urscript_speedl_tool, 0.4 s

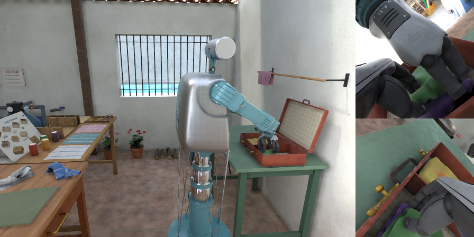R 597 622 1358, 2 98 -20, -8 20 98, 20, tips 16 32 123, 21 66 124, 4 68 124. L 670 623 1363, 2 98 -21, -8 21 98, 30, tips 15 -24 125, 21 -70 125, 4 -69 125. Base. Camera 682, 0 27 96, 100 0 0

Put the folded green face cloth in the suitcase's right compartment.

speedl(in_tool([0.000, 0.024, -0.025, -0.24, 0.01, 0.00]), a=5) # right
rq_move(195) # right
set_thumb([0.000, -0.007, 0.003]) # right
set_index([0.000, 0.005, 0.004]) # right
set_middle([0.000, 0.000, 0.000]) # right
speedl(in_tool([0.000, 0.022, -0.027, -0.24, 0.02, 0.00]), a=5) # left
rq_move(175) # left
set_thumb([0.000, 0.000, 0.000]) # left
set_index([0.000, 0.000, 0.000]) # left
set_middle([0.000, 0.000, 0.000]) # left
set_base([0.000, 0.000, 0.000])
